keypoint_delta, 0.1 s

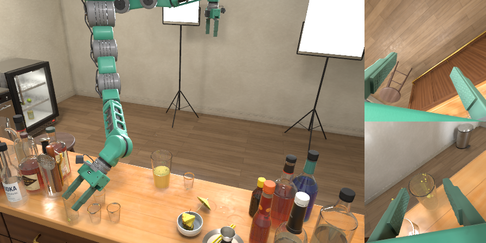R -361 644 687, -59 56 -58, -70 0 71, 64. L 182 227 1702, 0 100 0, 32 0 -95, 104. Base. Camera 727, 1 44 90, 100 -2 0

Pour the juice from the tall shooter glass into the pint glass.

R524466521501501501501502501 L500500500 B500500500
